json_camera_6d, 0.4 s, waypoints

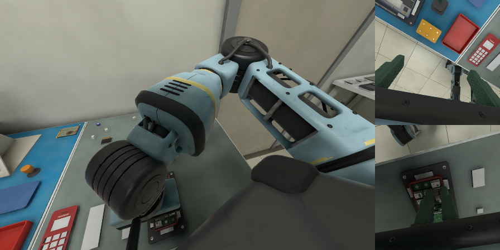R -73 215 299, 0 73 68, -96 18 -20, 13. L -454 188 80, 0 73 68, 82 -39 42, 110. Base. Head -35 43. Camera 405, 0 -73 -68
{"right": {"position": [-0.073, 0.215, 0.299], "rotation": [0.272, 0.657, -0.703, -0.962, 0.183, -0.201], "gripper": 0.013}, "left": {"position": [-0.454, 0.188, 0.080], "rotation": [-0.572, -0.560, 0.599, 0.820, -0.391, 0.418], "gripper": 0.110}, "base": [0.000, 0.000, 0.000], "head": [-0.609, 0.751]}

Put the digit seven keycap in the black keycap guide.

{"right": {"position": [-0.074, 0.216, 0.301], "rotation": [0.264, 0.658, -0.705, -0.964, 0.177, -0.196], "gripper": 0.010}, "left": {"position": [-0.453, 0.187, 0.081], "rotation": [-0.572, -0.560, 0.599, 0.820, -0.391, 0.418], "gripper": 0.110}, "base": [-0.001, 0.000, 0.000], "head": [-0.609, 0.751]}
